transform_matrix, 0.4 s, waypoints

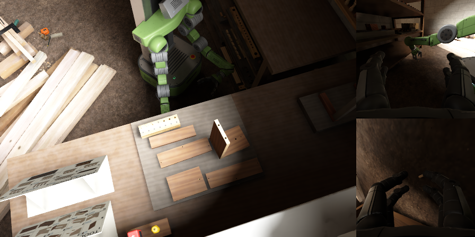R 286 -607 72, -44 -30 -85, 70 48 -53, 30, tips 18 -23 146, 18 23 146, -18 23 147, -18 -23 146. L 423 -92 331, -19 -98 -4, -98 19 -2, 126, tips 18 74 147, 18 -73 147, -18 -74 147, -18 74 146. Base. Camera 909 -1008 2208, -25 29 -92, 79 61 -2
right matrix: -0.567 0.698 -0.436 0.286 0.823 0.479 -0.304 -0.607 -0.003 -0.532 -0.847 0.072; gripper: 0.030; thumb: 0.018 -0.023 0.146; index: 0.018 0.023 0.146; middle: -0.018 0.023 0.147; ring: -0.018 -0.023 0.146
left matrix: -0.031 -0.981 -0.189 0.423 -0.036 0.190 -0.981 -0.092 0.999 -0.023 -0.042 0.331; gripper: 0.126; thumb: 0.018 0.074 0.147; index: 0.018 -0.073 0.147; middle: -0.018 -0.074 0.147; ring: -0.018 0.074 0.146
base: 0.000 0.000 0.000

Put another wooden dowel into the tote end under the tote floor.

right matrix: -0.034 0.978 -0.205 0.289 0.994 0.013 -0.104 -0.606 -0.099 -0.208 -0.973 0.051; middle: -0.018 0.024 0.147; ring: -0.018 -0.024 0.146
left matrix: -0.035 -0.982 -0.187 0.423 -0.035 0.189 -0.981 -0.092 0.999 -0.028 -0.041 0.331; middle: -0.018 -0.073 0.147
